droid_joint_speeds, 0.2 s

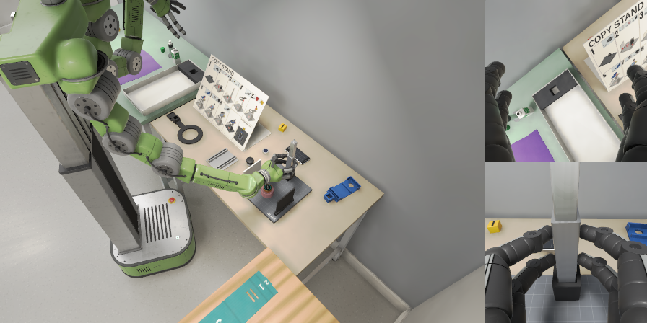R joints 19 10 24 37 103 -52 0, 704 -225 128, 86 45 -24, 46 -89 1, 23, tips 19 -19 145, 18 20 146, -18 19 146, -18 -19 146. L joints 55 -26 82 95 136 164 147, 386 444 441, 61 10 -79, -18 -95 -26, 126, tips 18 74 147, 18 -74 147, -18 -74 147, -18 74 147. Torso joints 782. Base. Camera 301 -986 1203, 16 60 -79, 97 -26 0

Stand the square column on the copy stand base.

[0.00, 0.00, 0.00, 0.00, 0.00, 0.00, 0.00, 0.81, 0.000, -0.011, 0.003, 0.000, 0.008, 0.003, 0.000, 0.008, 0.003, 0.000, -0.009, 0.003, 0.00, 0.00, 0.00, 0.00, 0.00, 0.00, 0.00, 0.00, 0.000, 0.000, 0.000, 0.000, 0.000, 0.000, 0.000, 0.000, 0.000, 0.000, 0.000, 0.000, 0.000, 0.000, 0.000, 0.00]
